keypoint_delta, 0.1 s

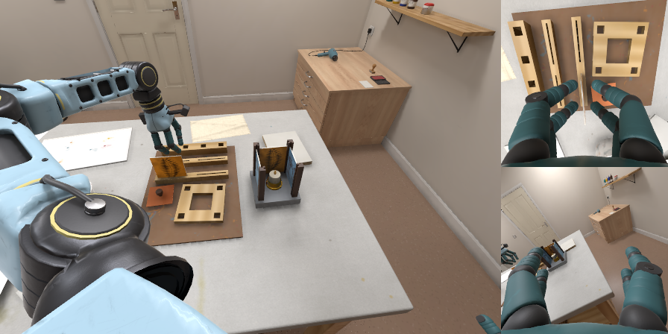R 383 375 65, 2 16 99, 90 43 -9, 112, tips 19 -66 131, 19 66 131, -19 66 131, -19 -66 131. L -238 453 549, 15 99 0, 2 -1 -100, 18, tips 19 18 131, 19 -17 131, -19 -17 132, -19 17 131. Base. Head 45 45. Camera 622, 0 70 71, 100 0 0

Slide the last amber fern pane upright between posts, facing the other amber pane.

R500500500501500500501501500 L478520501500500503494500503i500500500m500500500r500500500 B500500500 E500500
